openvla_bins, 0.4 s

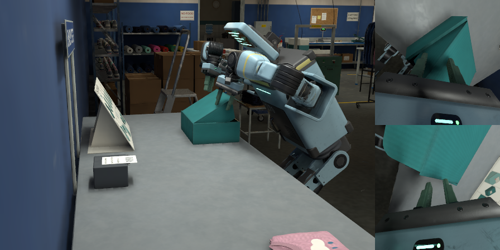R 104 -183 2027, -18 98 -3, -59 -13 -80, 26. L 156 -89 1772, -28 88 38, -81 -43 40, 46. Base. Camera 515, 0 -97 -24

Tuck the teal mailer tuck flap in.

140 110 124 120 156 108 61 128 128 128 128 128 128 107 128 128 128
